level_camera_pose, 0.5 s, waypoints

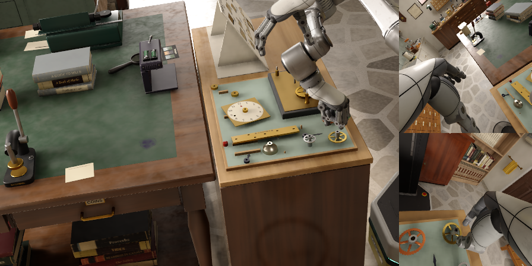R 265 1089 1419, 0 100 1, 82 0 -57, 13, tips 15 30 134, 16 72 136, 7 47 80, -11 44 71. L 122 738 1308, 0 100 0, 100 0 8, 104, tips 9 10 133, 25 -112 135, 6 -113 135, -11 -113 131. Base. Camera 1172, -8 60 79, 99 13 0
R566772605500600501582500443013t500500500i500500500m500500500r500500500 L530685577500600500600500508104t500500500i500500500m500500500r500500500 B500500500

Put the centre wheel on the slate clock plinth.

R569778605500600500582500443013
